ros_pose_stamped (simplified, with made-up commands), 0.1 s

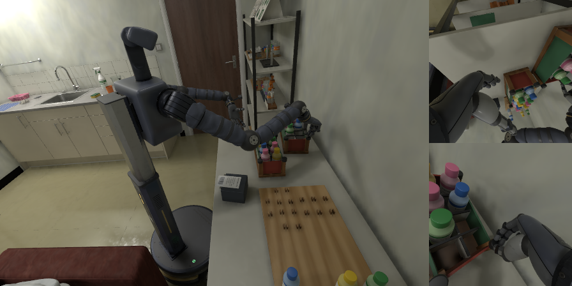R 674 -482 931, 0 -1 -100, 94 -33 0, 4, tips 15 37 124, 23 57 125, 6 53 125, -10 40 66, -22 40 60. L 575 -93 972, -28 -96 7, 9 5 99, 96, tips 15 12 123, 21 -106 124, 4 -106 125, -13 -107 122, -28 -104 102. Base. Camera -310 -907 1572, 51 67 -54, 73 -67 -13
right_pose: {position: {x: 0.6735, y: -0.4816, z: 0.9311}, orientation: {x: 0.816, y: 0.578, z: -0.001, w: 0.003}}
right_gripper: {position: 0.0035}
right_thumb: {thumb_x: 0.0149, thumb_y: 0.0366, thumb_z: 0.1239}
right_index: {index_x: 0.0235, index_y: 0.0573, index_z: 0.1250}
right_middle: {middle_x: 0.0065, middle_y: 0.0528, middle_z: 0.1254}
right_ring: {ring_x: -0.0099, ring_y: 0.0402, ring_z: 0.0658}
right_little: {little_x: -0.0216, little_y: 0.0395, little_z: 0.0598}
left_pose: {position: {x: 0.5749, y: -0.0934, z: 0.9719}, orientation: {x: 0.678, y: -0.072, z: -0.130, w: 0.720}}
left_gripper: {position: 0.0960}
left_thumb: {thumb_x: 0.0151, thumb_y: 0.0120, thumb_z: 0.1231}
left_index: {index_x: 0.0211, index_y: -0.1057, index_z: 0.1242}
left_middle: {middle_x: 0.0040, middle_y: -0.1062, middle_z: 0.1253}
left_ring: {ring_x: -0.0125, ring_y: -0.1069, ring_z: 0.1215}
left_little: {little_x: -0.0281, little_y: -0.1044, little_z: 0.1022}
base: {forward: 0.0000, left: 0.0000, turn_left: 0.000}

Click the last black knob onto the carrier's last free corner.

right_pose: {position: {x: 0.6734, y: -0.4815, z: 0.9306}, orientation: {x: 0.816, y: 0.578, z: -0.001, w: 0.003}}
right_gripper: {position: 0.0026}
right_thumb: {thumb_x: 0.0149, thumb_y: 0.0356, thumb_z: 0.1239}
right_index: {index_x: 0.0235, index_y: 0.0573, index_z: 0.1260}
right_middle: {middle_x: 0.0065, middle_y: 0.0558, middle_z: 0.1254}
right_ring: {ring_x: -0.0099, ring_y: 0.0402, ring_z: 0.0659}
right_little: {little_x: -0.0215, little_y: 0.0395, little_z: 0.0599}
left_pose: {position: {x: 0.5748, y: -0.0932, z: 0.9720}, orientation: {x: 0.678, y: -0.072, z: -0.130, w: 0.720}}
